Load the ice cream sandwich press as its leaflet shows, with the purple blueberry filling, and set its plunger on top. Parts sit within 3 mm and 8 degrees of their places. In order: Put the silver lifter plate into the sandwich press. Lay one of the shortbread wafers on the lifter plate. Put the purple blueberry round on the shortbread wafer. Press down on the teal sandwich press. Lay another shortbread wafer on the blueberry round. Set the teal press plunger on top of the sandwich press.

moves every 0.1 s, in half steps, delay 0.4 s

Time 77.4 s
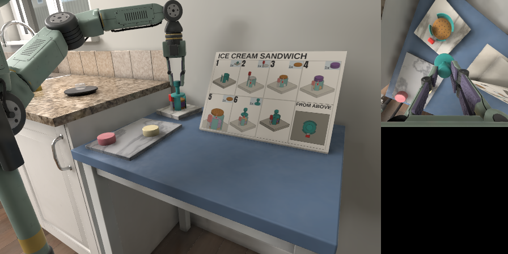C522 R486545481500600499600500499028e400496454

R500518524502494499500
R500514507503496500500
hold
hold
hold
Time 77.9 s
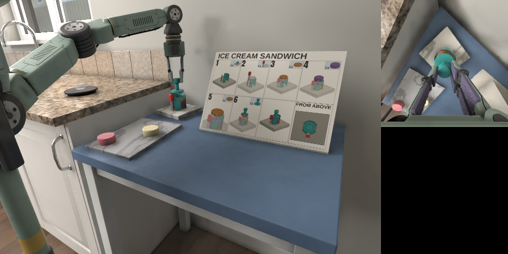C522 R484547502500600499599500510028e409503455

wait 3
R502504499
R502510499
R500518500
R500524500
R500524500
R500516500
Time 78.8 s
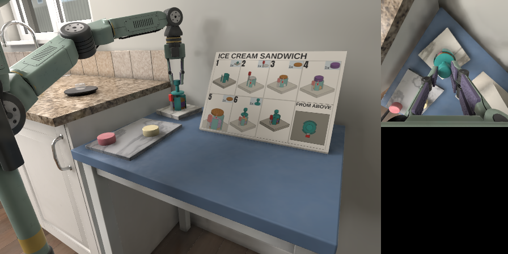C522 R485549502500600500599500511028e409503456

R500508500
hold
R500500500
hold
hold
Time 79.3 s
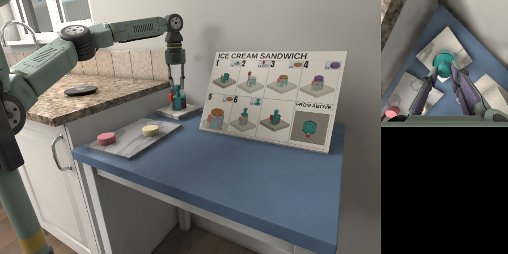C522 R485554502500600500599500511028e407505457

R500500500500500500514
hold
hold
hold
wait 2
R500492500
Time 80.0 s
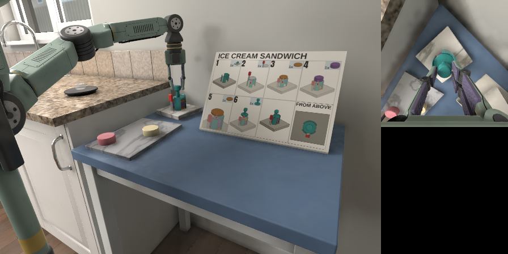C522 R485554502500600500599500511036e407505457

R500476500
R502452499
R502426499
R500416500
R500418500
R500438500
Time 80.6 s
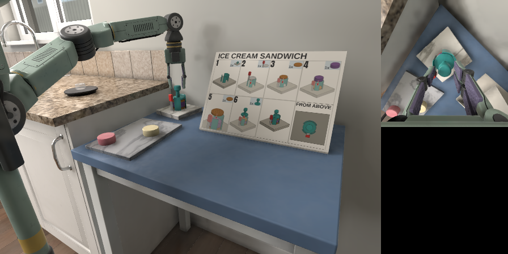C522 R484552502500600500599500512042e408505456

R500460500
R500480500
hold
R500498500
hold
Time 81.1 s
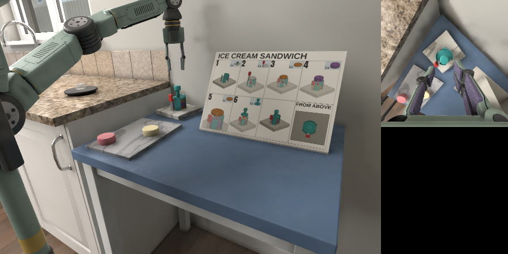C522 R485532502500600500599500511042e416499450

hold
hold
hold
hold
hold
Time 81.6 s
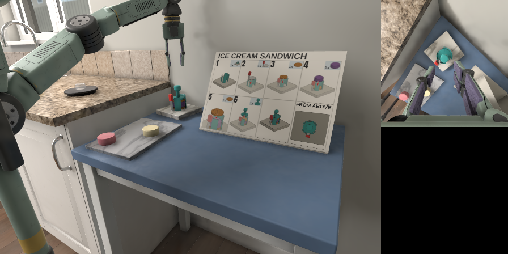C522 R485529502500600500599500511042e418499449

hold
hold
hold
hold
hold
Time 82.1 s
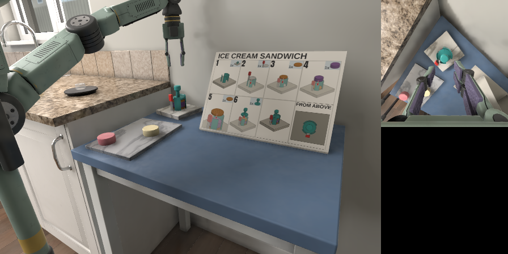C522 R485529502500600500599500511042e418499449

done
